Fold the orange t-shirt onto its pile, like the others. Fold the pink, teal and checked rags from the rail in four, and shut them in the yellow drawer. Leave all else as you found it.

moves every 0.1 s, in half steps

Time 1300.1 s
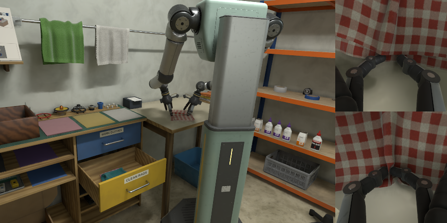C517 R550628663468595496494502600000t500488642i523595636m500505642r477595636e615546599 L517626660533595503511499401018t500519645i523398629m500483647r477399630e501545581

R502506498502500500500i500494504
R503506496502500500500t500512496m500485493r500493504
R503506496502500498500i500496502r500493504 Lt500508502m500494502
R503506496504500499500i500496502m500484492r500493504 Lt500507502
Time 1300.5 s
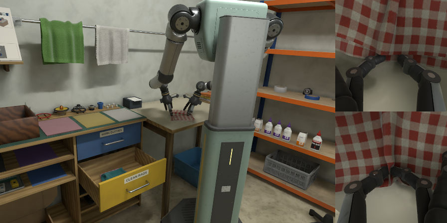C517 R550628663468595499494499600000t500488643i523588640m500506643r477590638e616547598 L517626660533595503512499401019t500520645i523398629m500483647r477399630e501545581

R503506496504500501500t500512495i500495503m500483492r500493504
R502508498504500501500i500495503r500493504 Lt500506502
R502506498504500499500r500493504 Lm500495502
R503506496504500499500t500513495i500498501r500493504 Lt500505502
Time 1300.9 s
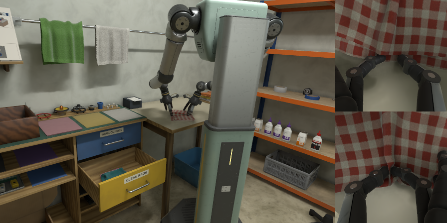C517 R550628663467595501494496600000t500488643i523583643m500506643r477585642e618548596 L517626660533595503512499401020t500520645i523398629m500483647r477399630e501545581

R502506498504500501500
Lt500504502
Ri500499500m500482491 Lm500496502
Lt500503501
Ri500498500 Lm500496501
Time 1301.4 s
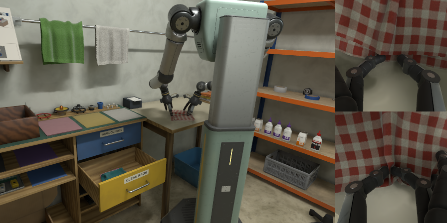C517 R550627662467594503494494600000t500488643i523579644m500506644r477581644e619548595 L517625660533595503512499401019t500519646i523398629m500483647r477399630e501545581

Ri500497501 Lm500497501
Lt500502501
hold
L500500500500500500500
L501500496502502500500t500501501m500498501
L501504494504504501500t500501500
L499502492504506501500t500499499m500499500
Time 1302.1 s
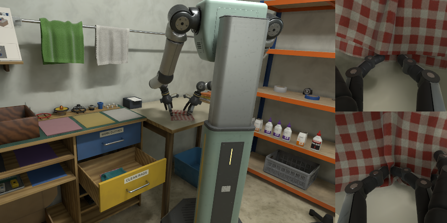C517 R550627663467594503494494600000t500488643i523578645m500506644r477581644e619548595 L517625659532595504510501401021t500519646i523398629m500481648r477399630e501545580

R505508497 L499498492504506501500
L499496496t500503499m500498499
L500492500504500501500t500501500m500501499
L500492502504500501500t500503500m500498499
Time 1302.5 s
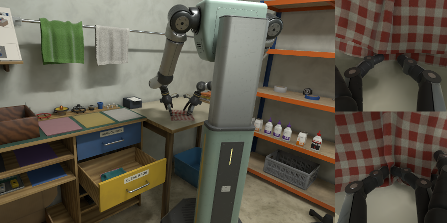C517 R550627663467594503494494600000t500488643i523578645m500506644r477581644e619548595 L516625659532595505508503400022t500520645i523398629m500480647r477399630e501546578

L502492500504500501500t500501500m500500499
L502492502t500504500m500497500
L502492502502500500500t500501500m500499500
L501492504504500501500t500504500m500496500
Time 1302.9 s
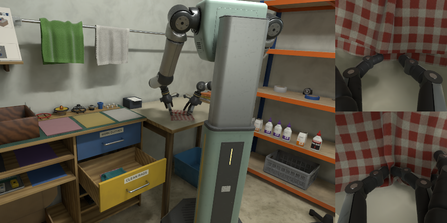C517 R550627662467594504494494600000t500488643i523578645m500506644r477581644e619548595 L516623659532595507508505400026t500523645i523398629m500479647r477399630e501547577

L501494504504500501500t500501500m500499500
L499494504t500504500m500496500
L499494504504500501500t500501500m500499500
L501494504t500504500m500496500
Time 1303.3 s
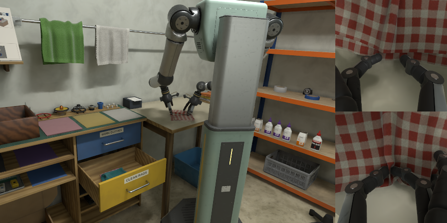C517 R550627663467594503494494600000t500488643i523578645m500506644r477581644e619548595 L516622661531594510508508401032t500525645i523398629m500476647r477399630e501547576

L501496504502500500500t500501500m500499500
L501496506t500504500m500496500
L501498506t500501500m500499500
L501498506t500504500m500497500
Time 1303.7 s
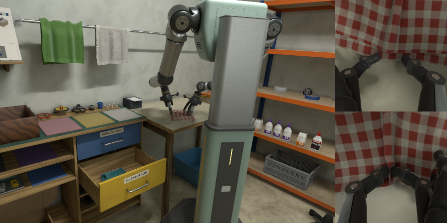C517 R550627662467594504494494600000t500488643i523578645m500506644r477581644e619548595 L516622662531594511508509401037t500528645i523398629m500473647r477399630e501547577

L501498506498500500500t500501500m500499500
L501498506t500504500m500497500
L501498508t500501500m500499500
L501498508498500500500t500504500m500497500
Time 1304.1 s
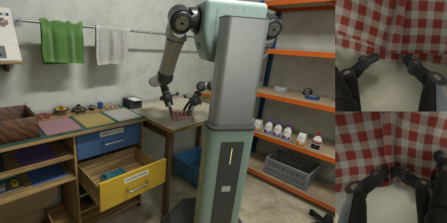C517 R550627662467594503494494600000t500488643i523578645m500506644r477581644e619548595 L516622664532594510508508401042t500530645i523398629m500471647r477399630e501545580

L501496508t500501500m500499500
L503498507t500504500m500496500
L501498504498500500500t500501500m500499500
L501498504t500504500m500497500
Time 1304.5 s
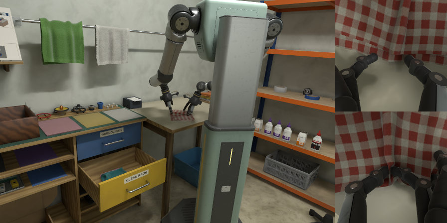C517 R550627662467594503494494600000t500488643i523578645m500506644r477581644e619548595 L516622665532594509508507401046t500532645i523398629m500469647r477399630e501544582

Lt500507500m500494500
L502500498498500502500t500510500m500491500
L500500498t500511500m500489500
L500504500498500500500t500512500m500488500
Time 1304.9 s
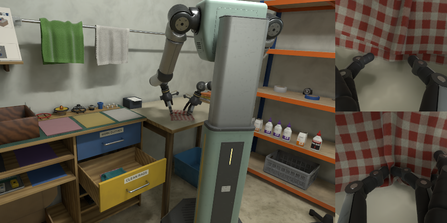C517 R550627662467594504494494600000t500488643i523578645m500506644r477581644e619548595 L516621666531595507508505400063t500541645i523398629m500460647r477399630e501543583

L500506500496500499500
L500502500498500500500
hold
hold
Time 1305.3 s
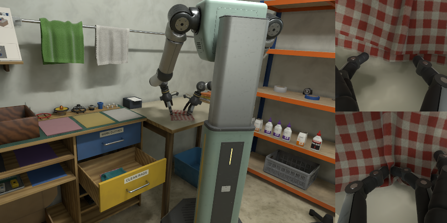C517 R550627662467594503494494600000t500488643i523578645m500506644r477581644e619548595 L516622666532595506508504400079t500549645i523398629m500452647r477399630e500542585

L502500498
hold
Lt500499500m500501500
L501498496t500498500m500503500
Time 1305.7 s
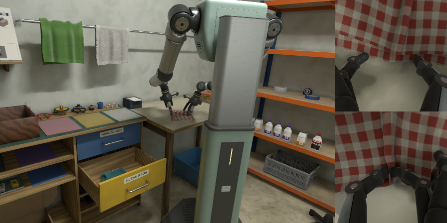C517 R550627662467594503494494600000t500488643i523578645m500506644r477581644e619548595 L516623666532595506508504400079t500549645i523398629m500452647r477399630e500542585

Lt500493500i500502502m500510500r500501500
L501498494500502500500t500498500i500500499m500502500r500499499
Lm500502500
L501498496t500494499i500501501m500509499r500498498
